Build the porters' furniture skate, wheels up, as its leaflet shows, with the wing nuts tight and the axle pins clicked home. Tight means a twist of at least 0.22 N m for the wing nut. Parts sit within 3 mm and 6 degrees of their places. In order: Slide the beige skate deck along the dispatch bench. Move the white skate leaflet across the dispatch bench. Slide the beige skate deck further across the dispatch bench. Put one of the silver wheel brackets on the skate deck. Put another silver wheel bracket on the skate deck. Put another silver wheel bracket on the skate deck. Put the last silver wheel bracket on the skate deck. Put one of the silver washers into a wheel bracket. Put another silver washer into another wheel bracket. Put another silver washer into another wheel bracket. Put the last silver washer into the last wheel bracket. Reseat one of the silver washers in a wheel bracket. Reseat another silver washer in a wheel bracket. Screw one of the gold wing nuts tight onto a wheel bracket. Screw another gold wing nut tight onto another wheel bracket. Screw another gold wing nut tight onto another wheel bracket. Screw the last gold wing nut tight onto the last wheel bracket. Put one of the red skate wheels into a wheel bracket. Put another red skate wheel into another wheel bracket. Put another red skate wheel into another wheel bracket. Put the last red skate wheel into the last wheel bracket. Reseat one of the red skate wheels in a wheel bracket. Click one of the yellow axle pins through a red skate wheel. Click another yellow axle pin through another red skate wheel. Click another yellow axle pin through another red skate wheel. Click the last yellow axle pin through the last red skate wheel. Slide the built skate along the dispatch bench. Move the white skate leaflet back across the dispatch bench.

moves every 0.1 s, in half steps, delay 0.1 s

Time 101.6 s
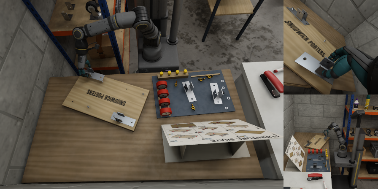C564 R409695383506600498466500406037t512513604i518565606m503562605e489636418

hold
hold
hold
R501498498
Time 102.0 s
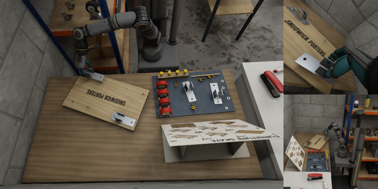C564 R409695383506600498466500406037t512513604i518565606m503562605e489636418

hold
R502498496
hold
R501498498
hold
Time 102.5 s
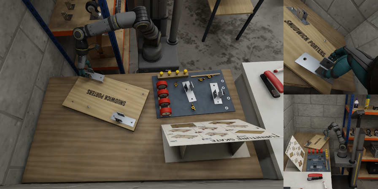C564 R409695383506600498466500406037t512513604i518565606m503562605e489636418

hold
R496516500491508486500
R492532503484516474500e470520480
R492534503484516474500
R495526502
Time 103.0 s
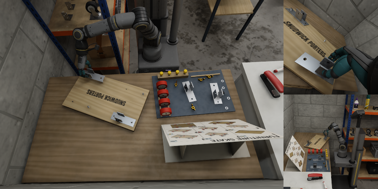C564 R409697383510599495463499407037t512514604i518565606m503562605e488637417

R499516502
R500510500
R500510500
R500510500
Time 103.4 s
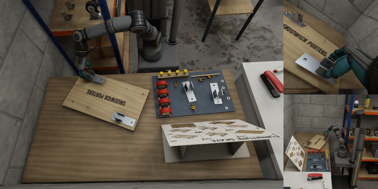C564 R408701383517598489459497409037t512514604i518565606m503562605e485639415

R500512500
R500514500
R501514498
R501514498
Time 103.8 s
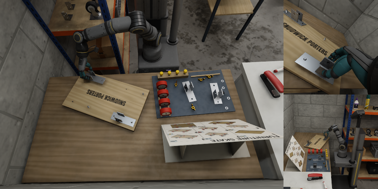C564 R408703383517598489459497409037t512514604i518565606m503562605e484640415

R503514499
R500514500
R500512500
hold
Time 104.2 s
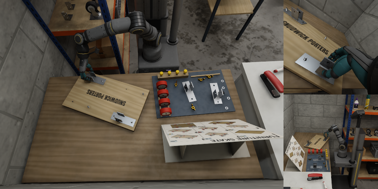C564 R409705383517598489459497409037t512514604i518565606m503561605e484640415

hold
Rt503518497i499484497m502495499
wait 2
R501502498t501509499i499492499m500497499
Rt499500500i499500500m499500500
Rt500499500i500501500m499501500
Rt500499500i500501500m500502500
Rt500498500i500502500m500503500
R501496498t500498500i500503500m500503500
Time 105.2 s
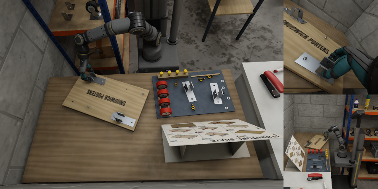C564 R408706383517598489459497409041t512511604i518567606m502563605e484640414

R501478498t500492500i500508500m501511500
R505456498t501489500i500509500m501514500
R526444489499492502500t501492500m501510500
R555442472500482504500t501497500
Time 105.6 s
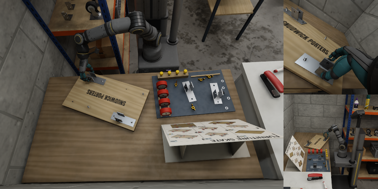C564 R409703383517598489459498409060t512503604i518575606m503575605e485639416

R593458452501468507500e560466540
R624474436502458510500
R644490427502450510500
R655496423502446510500
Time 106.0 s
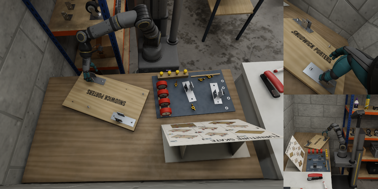C564 R419697377515598492470497405063t513501604i518577606m504577605e492635421

R660498423502444510500
R661500421502444513500
R663500425501446512500
R663500430501446512500
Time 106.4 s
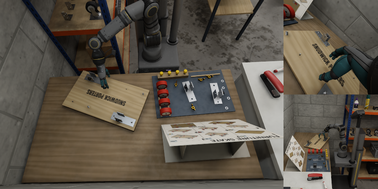C564 R446696364510599497502497400063t513501604i518577606m504577605e498630437

R667498439499448511500
R670498447497448510500
R673498457497452510500
R675498467495452509500
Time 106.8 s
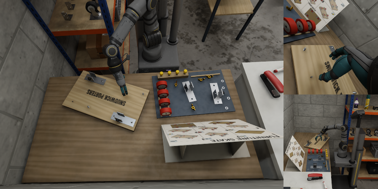C564 R467696355505600499526498403063t513501604i518577606m504577605e497629443

R676498475495454509500
R677498477494454508500
R676500479494454508500
R677500480495454506500
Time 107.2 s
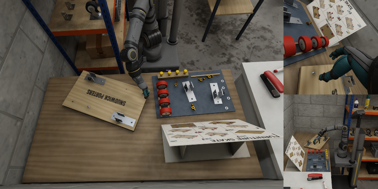C564 R497696350500600497551498414063t513501604i518577606m504577605e497629446

R677500480495454506500
R677500480495454506500
R677500484494454508500
R675500492492452507500
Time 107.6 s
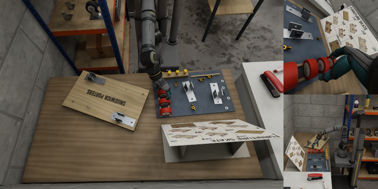C564 R520696347497600495568498427063t513501604i518577606m504577605e500629442

R677500502492450507500
R676500513490446506500
R675500519488444505500
R674500525487442502500
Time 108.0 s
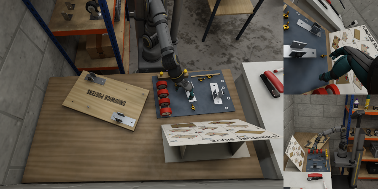C564 R547696346494599490584499446063t513501604i518577606m504577605e507630436

R674500530487440502500
R674500530487440502500e570520465
R674500530487440502500
R665506530489444503500
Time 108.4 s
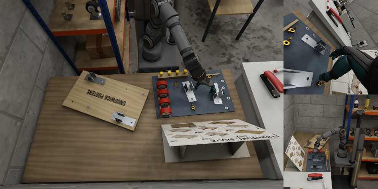C564 R576696350497598481598499478063t513501604i518577606m504577605e518633429

R628528524490456502500
R584550517493470501500
R543548509
R519532503498492499500
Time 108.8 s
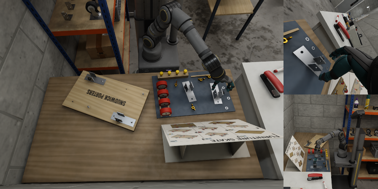C564 R596700353500597476600500501063t513501604i518577606m504577605e527637424

hold
hold
hold
hold
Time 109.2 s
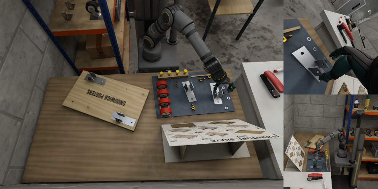C564 R598703353501597475600500503063t513501604i518577606m504577605e528637423

hold
hold
R496498500
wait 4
R496514500t500505500i500497500m500495500
R494528499
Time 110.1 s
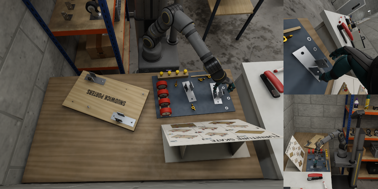C564 R597703354501597476600500503063t513501604i518577606m504577605e527637423

R494538499t500505500m500495500
R496538498t500505500i500497500m500495500
R498528499t500505500m500495500
Rt500505500i500497500m500495500
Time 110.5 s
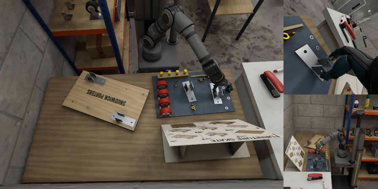C564 R597709353501597476600500503051t513508604i518573606m504570605e528638422

Rt500504500i500497500m500495500
R496502498t499504500i500497500m500501500
R496500498t499504500i500497500m500501500
Rt500499500i500496500
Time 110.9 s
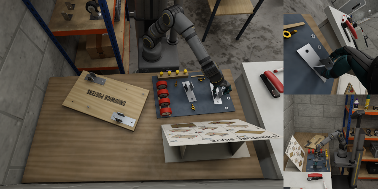C564 R597710354501597476600500503045t513512605i518570606m504568605e528638422

Ri500496500
Rt500503500i500499500m500498500
Rt501511499i500495499m500496499
Rt501518497i500491499m500494499
Rt501518496i500489498
Rt501518496i499488498m500492499
hold
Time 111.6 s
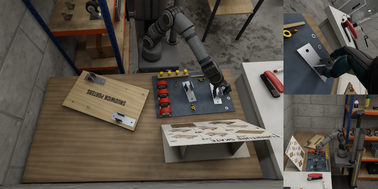C564 R597710353501597476600500503040t513515604i518567605m504568605e528638422

hold
Ri500488498
R496494498
R489470499500502500500
R479440498500506500500
R457400496500512500500
R432376496500518500500
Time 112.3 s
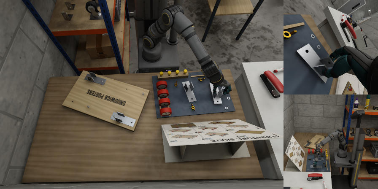C564 R596707353500597475600500502039t513515604i518567605m504567605e527637423

R398378492500528500500
R369400492501536498500
R345434489503544499500
R330464488503548499500
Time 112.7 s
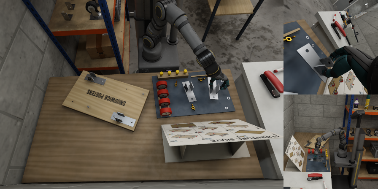C564 R583690352498597475600500490039t513515604i518567605m504567605e518632430

R324484487502548501500
R320494487502550501500
R319498489502550501500
R317500488503550499500e436500550
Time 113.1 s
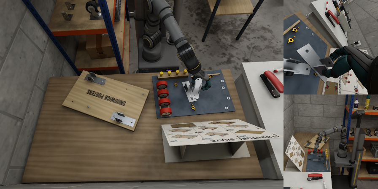C564 R555686350492597478593499463039t513515604i518567605m504567605e503629441

R318500486503550499500e445504546
R318500486503550499500
R320500487502550501500
R320500487502550501500
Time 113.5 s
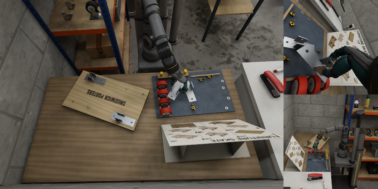C564 R531686349488597481582499443039t513515604i518567605m504567605e496629446

R320498487502550501500
R318498486503550499500
R318498486503552499500
R318498486503552499500
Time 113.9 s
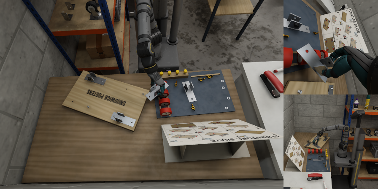C564 R504686347484598485565499424039t513515604i518567605m504567605e494630450

R320500487502550501500
R320498487500550500500
R320500487500550500500
R319498484500550500500
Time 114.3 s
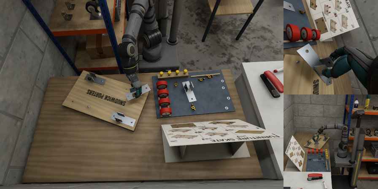C564 R477686346482598491543500410039t513515604i518567605m504567605e496630446

R319498484500550500500
R319496484500550500500
R319498484500550500500
R318500486500550500500
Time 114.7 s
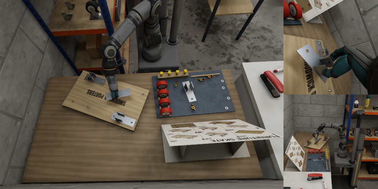C564 R446686344481598497515500401039t513515604i518567605m504567605e501632424

R318502486500550500500
R318502486500550500500e425574389
R318504486500550500500e405586405
R325514485500548500500e389594424
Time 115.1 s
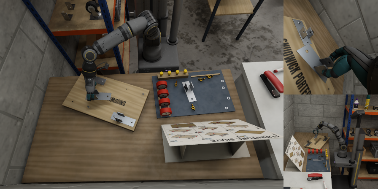C564 R422686342481598502492500400039t513515604i518567605m504567605e495639411

R351542488498542499500e397588446
R385566492498532499500
R429560494
R463538497
